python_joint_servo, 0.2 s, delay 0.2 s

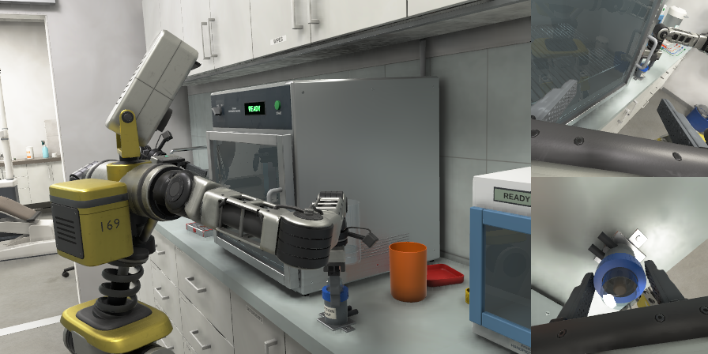R joints -27 80 21 125 -100 90 85, 305 -386 68, 0 0 -100, -81 -59 0, 66. L joints 22 43 14 138 -73 81 -11, 323 139 310, 26 -91 -33, -95 -29 5, 110. Torso joints 453. Base. Camera -531 -997 499, 71 69 -15, 69 -72 -6
right.servo_j([-0.471, 1.404, 0.370, 2.178, -1.751, 1.568, 1.480])
right.gripper.move(0.066)
left.servo_j([0.391, 0.744, 0.240, 2.405, -1.269, 1.407, -0.189])
left.gripper.move(0.110)
torso.move(0.453)
base.move(0.000, 0.000, 0.000)

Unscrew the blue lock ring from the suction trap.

right.servo_j([-0.443, 1.387, 0.352, 2.179, -1.762, 1.585, 2.371])
left.servo_j([0.392, 0.745, 0.239, 2.405, -1.269, 1.407, -0.189])
